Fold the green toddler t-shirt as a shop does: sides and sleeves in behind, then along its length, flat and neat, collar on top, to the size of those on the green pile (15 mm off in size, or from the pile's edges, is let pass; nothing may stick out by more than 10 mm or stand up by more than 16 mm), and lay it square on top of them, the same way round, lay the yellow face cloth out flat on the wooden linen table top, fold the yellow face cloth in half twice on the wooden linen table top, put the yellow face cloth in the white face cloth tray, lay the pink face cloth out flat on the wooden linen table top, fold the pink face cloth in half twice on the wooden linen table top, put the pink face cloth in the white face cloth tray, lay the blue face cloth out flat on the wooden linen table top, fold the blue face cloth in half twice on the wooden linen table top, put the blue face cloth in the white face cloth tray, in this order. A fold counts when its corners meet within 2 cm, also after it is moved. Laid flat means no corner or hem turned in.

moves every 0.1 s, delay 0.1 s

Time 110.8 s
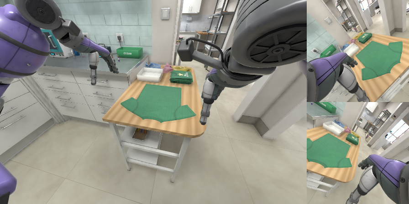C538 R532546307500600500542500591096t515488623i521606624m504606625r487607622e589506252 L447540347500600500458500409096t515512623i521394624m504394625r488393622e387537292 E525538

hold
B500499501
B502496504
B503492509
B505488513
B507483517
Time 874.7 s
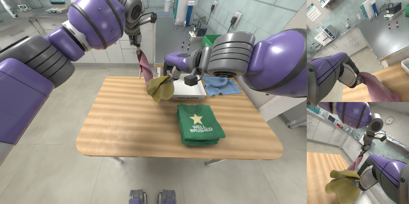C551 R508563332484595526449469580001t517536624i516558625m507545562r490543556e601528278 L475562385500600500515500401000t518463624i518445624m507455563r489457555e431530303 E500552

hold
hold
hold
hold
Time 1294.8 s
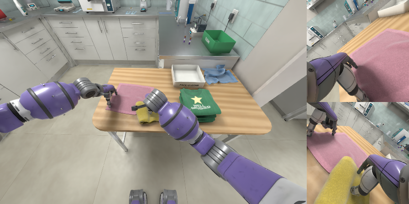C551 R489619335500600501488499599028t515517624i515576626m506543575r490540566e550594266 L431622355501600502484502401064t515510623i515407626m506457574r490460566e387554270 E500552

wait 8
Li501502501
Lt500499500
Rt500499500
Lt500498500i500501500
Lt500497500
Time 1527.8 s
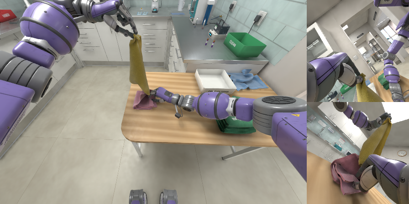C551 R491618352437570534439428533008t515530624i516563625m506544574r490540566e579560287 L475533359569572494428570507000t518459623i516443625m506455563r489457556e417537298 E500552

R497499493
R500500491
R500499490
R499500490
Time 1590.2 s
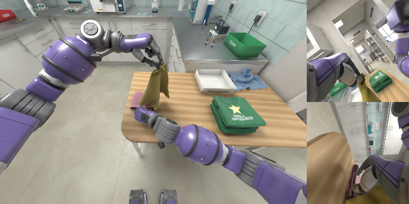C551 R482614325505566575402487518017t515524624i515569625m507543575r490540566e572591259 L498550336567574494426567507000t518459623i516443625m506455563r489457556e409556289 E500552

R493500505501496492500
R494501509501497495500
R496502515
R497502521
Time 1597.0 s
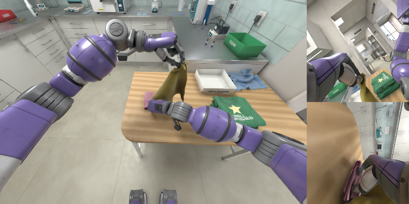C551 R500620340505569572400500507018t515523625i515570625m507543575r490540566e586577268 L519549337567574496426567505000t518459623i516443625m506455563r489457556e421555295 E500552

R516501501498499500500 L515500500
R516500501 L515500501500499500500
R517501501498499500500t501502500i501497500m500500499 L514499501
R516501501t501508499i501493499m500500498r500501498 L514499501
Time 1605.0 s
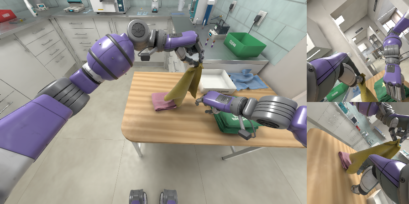C551 R551595319501593537426476563022t515521624i515573626m507543574r490540566e619535236 L534549338567574497426567503000t517459623i516443625m506455563r489457556e431554298 E500552

R499497504507492488500t500502500i500499500m500501500r499500500
R499498505507492488500t500503500i500496500r500500499
R499500505507492488500t500500501i500501501r500500501
R498501505508491489500i500501500
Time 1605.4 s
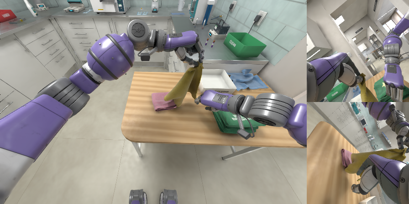C551 R551594321512588546416484553019t515523624i515571625m507544574r490540566e619538238 L534549338567574497426567503000t517459623i516443625m506455563r489457556e431554298 E500552

R498501505509490490500i500501500
R497501506510490492500
R496502507511490493500
R495503509511490493500
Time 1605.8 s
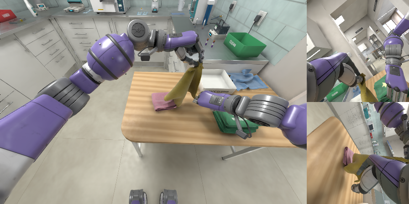C551 R551594324517579558409491539019t515523625i515571626m507544574r490540567e618540239 L534549338567574497426567503000t517459623i516443625m506455563r489457556e431554298 E500552

R495503509510491494500
R496503510510491494500e498504505
R497504511510491494500
R497503512509492494500
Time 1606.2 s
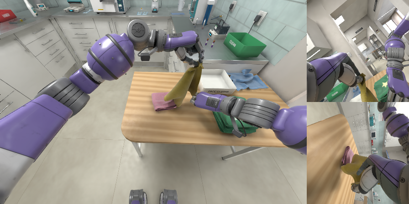C551 R549595328516568572404495526019t515523625i515571626m507544574r490540567e618543240 L534549338567574497426567503000t517459623i516443625m506455563r489457556e431554298 E500552

R499504512508493495500
R500506514506495497500
R501508515504497498500
R502511517
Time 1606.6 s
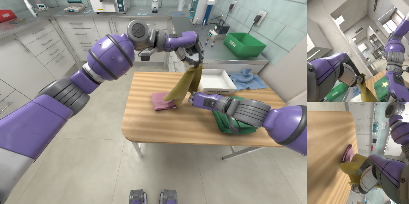C551 R548597334512558581401500515019t515523625i515571626m507544574r490540567e616547243 L534549338567574497426567502000t517459623i516443625m506455563r489457556e431554298 E500552

R503512517
R502509512
hold
hold
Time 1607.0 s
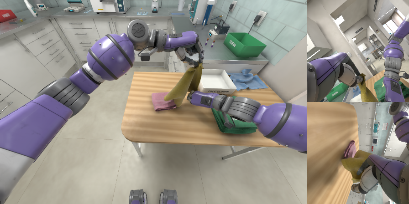C551 R549600340512557581401500514019t515523625i515571626m507544574r490540567e615549246 L534549338567574497426567502000t517459623i516443625m506455563r489457556e431554298 E500552

hold
hold
hold
hold
R500499500t500502500i500499500
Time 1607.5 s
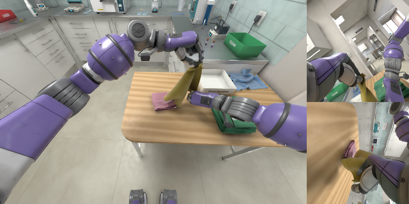C551 R549600340512557581401500514019t515523625i515571626m507544574r490540567e614549246 L534549338567574497426567503000t517459623i516443625m506455563r489457556e431554298 E500552

R501498500499499500500t500506499i500495499r500500499
R501497500t500503500i500497500
Rt500503499i500497499
R500499500t501508498i501492498m500500498r500500498
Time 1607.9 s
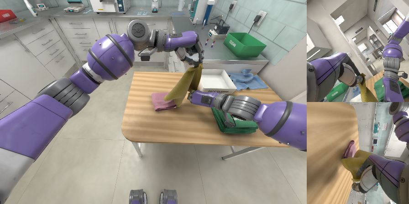C551 R549600340511558581401500514014t515527624i515568625m507544574r490540566e615548247 L534549338567574497426567503000t517459623i516443625m506455563r489457556e431554298 E500552

Rt500501500i500499500m500499500r500500501
Rt500504500i500497500m500499499r500500499
Rt499497501i499503501m500500501r500500501
Rt500501500i500499500
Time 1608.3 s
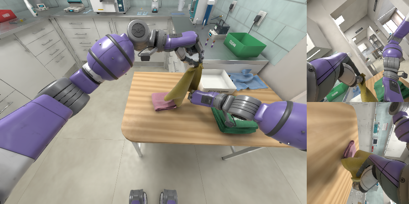C551 R549600340511558581401500514008t515531624i516564625m507543573r490540565e615548247 L534549338567574497426567503000t517459623i516443625m506455563r489457556e431554298 E500552

Rt501508498i501493498m500500499r500500499
Rt500501500i500498500m499500501r500500501
Rt500503500i500499500m499500500r501500500
Rt499497501i499504501m500500501r500500501
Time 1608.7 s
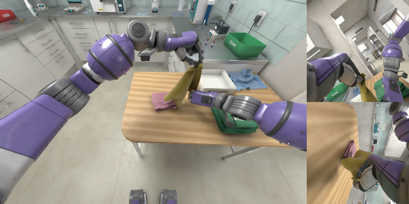C551 R549600340511558581401500514004t516533624i516562624m506543574r490540566e615548247 L534549338567574497426567503000t517459623i516443625m506455563r489457556e431554298 E500552

Rt500501500i499500500
Rt500507498i500493498m500500498r500500498
Rt500499500i500502500m500500501r500500501
Rt500503500i500499500m499500500r500500499
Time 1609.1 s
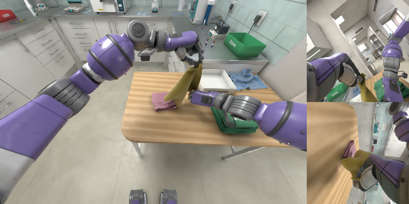C551 R549600340511558581401500514000t516537623i516559624m506543573r490540565e615548247 L534549338567574497426567503000t517459623i516443625m506455563r489457556e431554298 E500552

Rt499497502i499503502m500500501r500500501
Ri500499501
Rt500501500
Rt501509498i501493498m500500498r500500498
Rt500502500i500499500m500500501r500500501
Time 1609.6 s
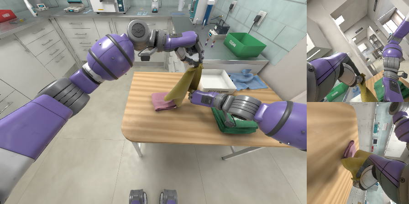C551 R549600340511558581401500514002t515535624i516561625m506543574r490540566e615548247 L534549338567574497426567503000t517459623i516443625m506455563r489457556e431554298 E500552

Rt500504499i500496499m500501500r500500499
Rt500508497i501492497m500500498r500501498
Rt501515494i502485494r500500497
Ri502487495m500500497r500500497
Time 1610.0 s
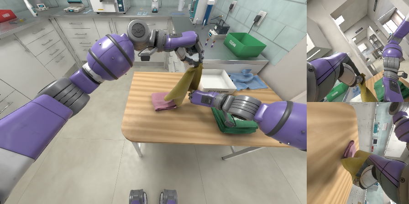C551 R549600340511558581401500514000t516540623i516556624m506544572r490541564e615548247 L534549338567574497426567503000t517459623i516443625m506455563r489457556e431554298 E500552

Rt501513495m500500497r500500497
Rm500500497r500500497
Rm500500497r500500497
Rm500500497r500501497
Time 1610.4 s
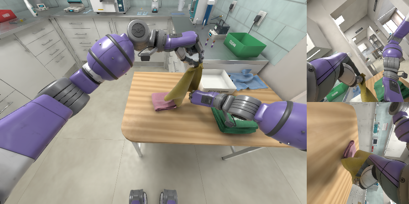C551 R549600340511558581401500514000t516540623i516556624m506544569r490541560e615548247 L534549338567574497426567503000t517459623i516443625m506455563r489457556e431554298 E500552

Rm500500497
Rm500500497r500501498
Rm500500497r500501498
hold
Rm500501498r500501499
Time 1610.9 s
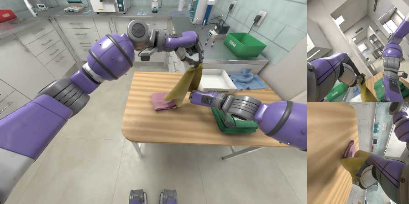C551 R549600340511558581401500514000t516540623i516556624m507544564r490542556e615548247 L534549338567574497426567503000t517459623i516443625m506455563r489457556e431554298 E500552

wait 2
R501497500498499501500t501515494i502485494 L496499500500501501500
R501495500497499501500i503485494 L492499501501501502500
R501492501495498501500t502516494 L488498502501501502500e491493501
R500492501494497502500 L486499501500502503500
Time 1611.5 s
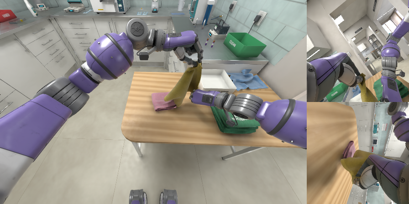C551 R549598340510559580401500513000t516540623i516556624m507545563r490543556e615546247 L533549338566575497425566503000t517459623i516443625m506455563r489457556e430554298 E500552

R501490502493497502500i502484494 L485499501500502503500
R502490502493497502500 L483499502500502503500
R501489502492497502500t501516493i502484493 L482500502501502504500
R500488501492497503500t501517493i503484493e500487506 L481500502501503504500
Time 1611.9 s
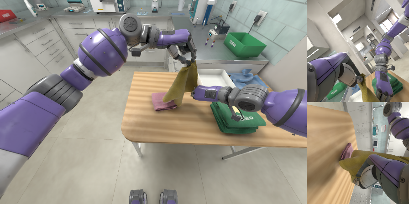C551 R549595341506566574400498509000t516540623i516556625m507545563r490543556e616540250 L526548338563577496423563505000t518459623i516443625m506455563r489457556e427551298 E500552

R498487501491496503500 L480501502501503504500
R499486502491496503500 L479502502500503504500
R497485502490495503500 L478503503500503504500
R497484502490495503500 L477503503500503505500
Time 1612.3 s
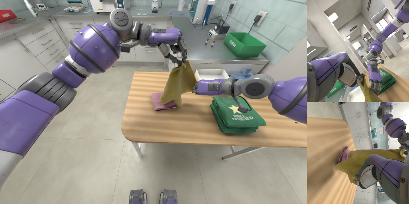C551 R549590341499575566400495504000t516541623i516556624m507545563r490543556e616536252 L518549339559581495420559509000t518459623i516443625m506455563r489457556e423550298 E500552

R496485502490495503500 L478504503501503505500
R495485502490496504500 L478504502501503505500
R495485502490496504500 L477506503501503504500e490494497
R494484502490496503500 L477507503500502504500
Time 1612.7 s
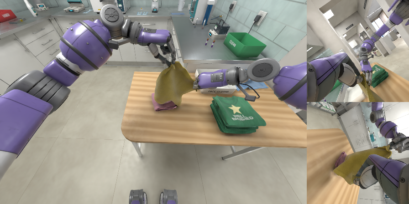C551 R547583341491584553401490498000t516541623i516556624m507545563r490543556e614535257 L507551340552585493416553514000t518459623i516443625m506455563r489457556e419547297 E500552

R494484503490495503500 L478508503500502505500
R493486503490495503500 L479509502500503505500
R493487503490496503500 L480508502501503505500
R492487502491496502500 L481509502501503504500
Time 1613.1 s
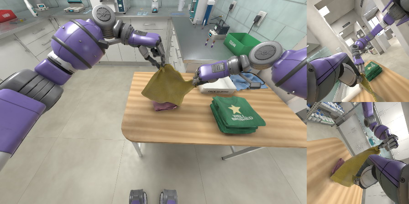C551 R545579342484589542401486493000t516541623i516556624m507545563r490543556e611535262 L499554341547588492414548516000t518459623i516443625m506455563r489457556e416547296 E500552

R491487502491496502500 L481509502501503504500
R491488502491496502500 L482510502500503504500
R492490502492497502500 L484509502500502504500
R492490502493497503500 L486509502501502504500
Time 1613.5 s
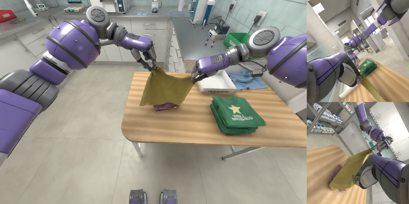C551 R541573342479594529402482490000t516541623i516556624m507545563r490543556e607534269 L491558342542590491412543521000t518459623i516443625m506455563r489457556e415546295 E500552

R492490502493497503500 L487509502501502503500
R492491502494497502500 L488509501500502503500
R493494502495498501500 L489508501500501503500
R494495501496498501500 L491506501
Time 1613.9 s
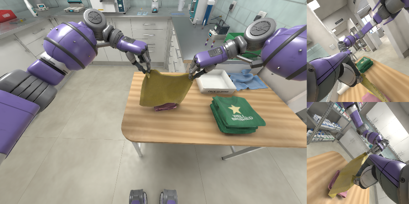C551 R537569342475595518404477487000t516541623i516556624m507545563r490543556e603534275 L485562343537592490411538523000t518460623i516443625m506455563r489457556e413546295 E500552

R497497500497499501500 L495503501501501501500
hold
hold
hold
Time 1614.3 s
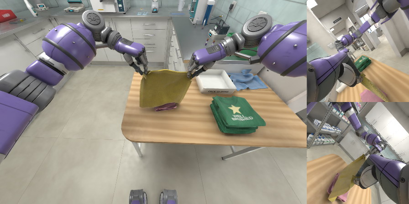C551 R536568343474595514404475487000t516541623i516556624m507545563r490543556e602533276 L483563343536593491410537525000t518460623i516443625m506455563r489457556e413546295 E500552

hold
hold
hold
hold
R497501499499498500500e498496503 L497501503499498500500
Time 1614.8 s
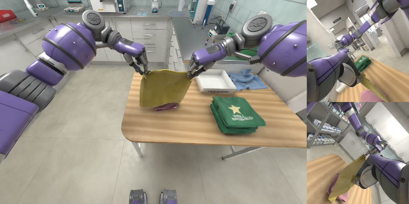C551 R536568342474595514404475487000t516541623i516556624m507545563r490543556e602533276 L483563343536593491410537525000t518460623i516443625m506455563r489457556e413546295 E500552

R495502498499497499500 L495502506499497500500
R493502498499496499500 L492503508500496500500
R493502497499496499500 L493503507500496500500
R493503497498496500500 L493503507500496500500
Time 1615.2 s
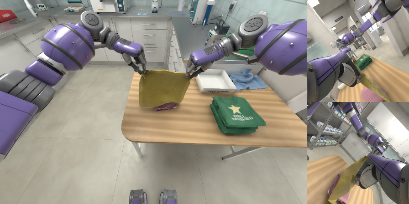C551 R533569341474596511404476483000t516541623i516556624m507545563r490543556e600533278 L481564346536593492409537520000t518460623i516443625m506455563r489457556e412546294 E500552

R493503497498496500500 L493503506500496500500e495498498
R495504494498496500500 L495504499500497500500e490500495
R498504491499497499500 L498505491500498501500
R500505489499498499500 L499506486
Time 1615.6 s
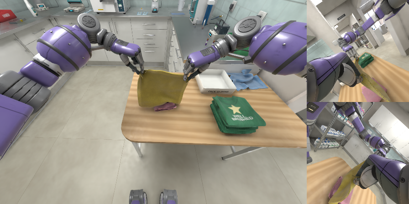C551 R531570339474596508405476479000t516541623i516556624m507545563r490543556e599533279 L479566346536593493409537516000t518460623i516443625m506455563r489457556e410546293 E500552

R500504489499498500500t501517493 L499506485500499501500
R500506490499497500500 L499506486500498501500
R500506490499497500500 L499507486
R500505490499497500500 L499506486500499501500
